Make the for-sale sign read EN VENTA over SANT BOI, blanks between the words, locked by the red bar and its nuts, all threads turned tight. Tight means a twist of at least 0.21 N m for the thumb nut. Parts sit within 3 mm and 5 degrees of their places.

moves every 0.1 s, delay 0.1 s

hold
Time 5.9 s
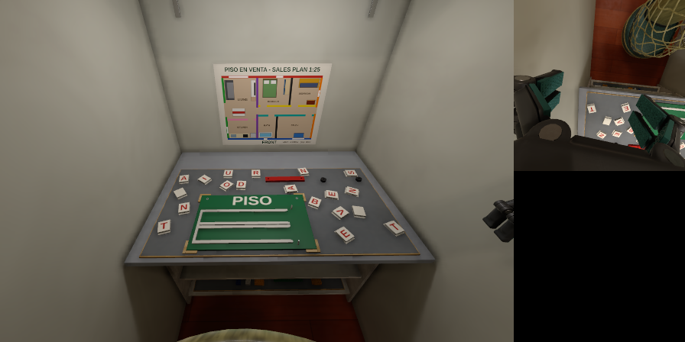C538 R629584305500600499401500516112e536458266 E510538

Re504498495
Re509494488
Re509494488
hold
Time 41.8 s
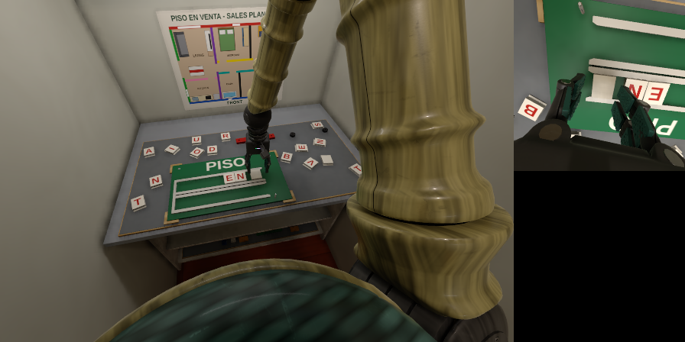C548 R501644385500600500400500507057e523477338 E475548

R524499507500547500500
R524499508500548500500
R524500508500549500500
R525500508500549499500
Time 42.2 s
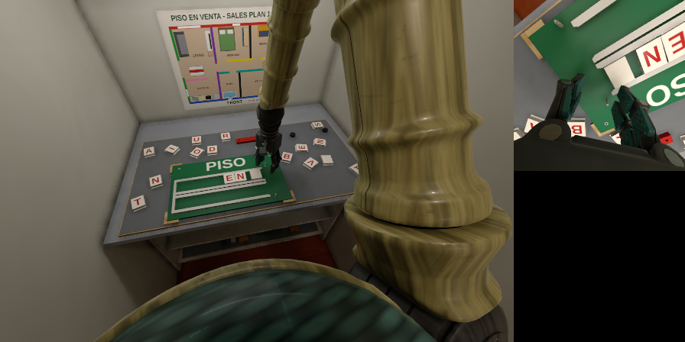C548 R511644388499600500429500570057e519477337 E475548

R525500508500549499500
R524499508500548500500e489504501
R524500508500548500500e489505502
R525500508500549500500e485507502
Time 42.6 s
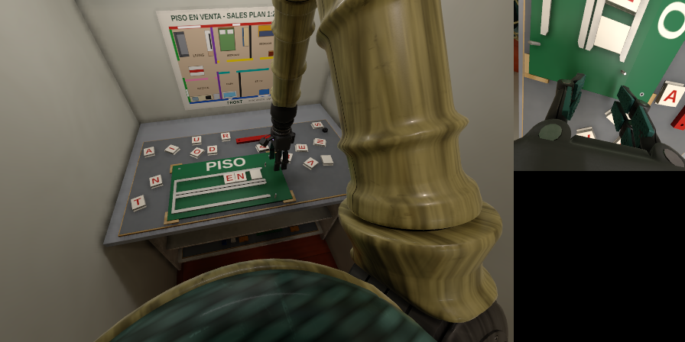C548 R522644391499600499494501600057e514479337 E475548

R524500508500549499500e482508502
R524499508500548499500e480510503
R525500507500548499500
R525500508500549500500
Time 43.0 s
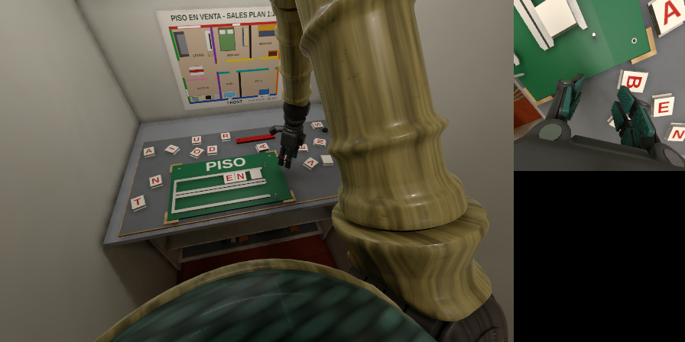C548 R533644395500600499563501578057e506483339 E475548

R524500508501549500500
R525500508500549499500
R525501507500549499500
R524504508500548500500
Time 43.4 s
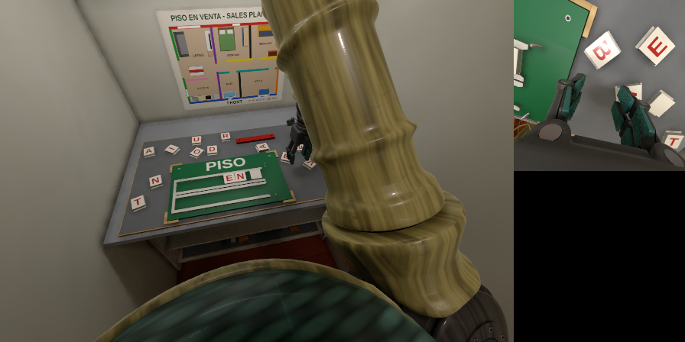C548 R544644399500600499599500515057e497491342 E475548

R524509508500547500500
R524512508500546500500
R519514506500539500500
R514514504500529499500
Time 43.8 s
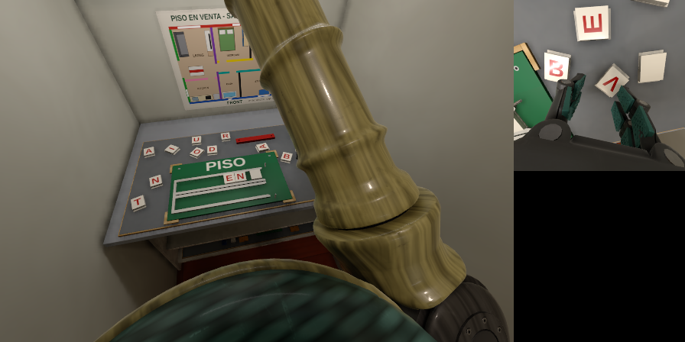C548 R554649402499600500585500448057e493502349 E475548

R509511502500518499500
R505507502500509500500
R502504500
hold
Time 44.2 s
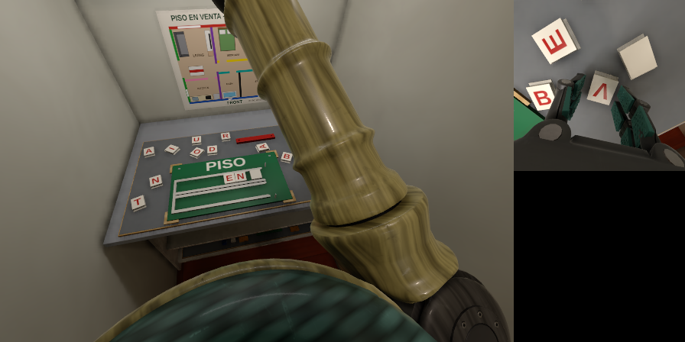C548 R558653403499600499571500429057e493506353 E475548

hold
R499499500
hold
R501503499
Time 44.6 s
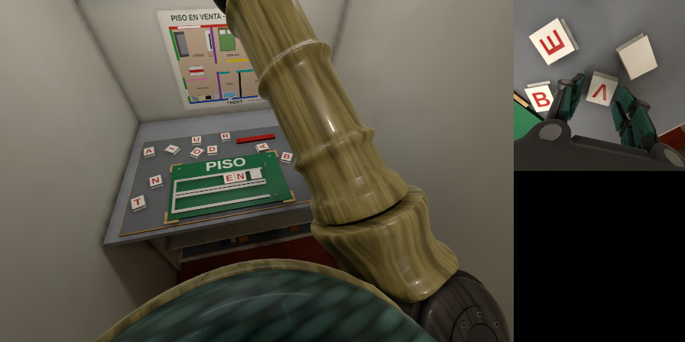C548 R558653403500600499571500430057e493506353 E475548

R502506498501501500500
R502506498
R501504499500500500483
hold
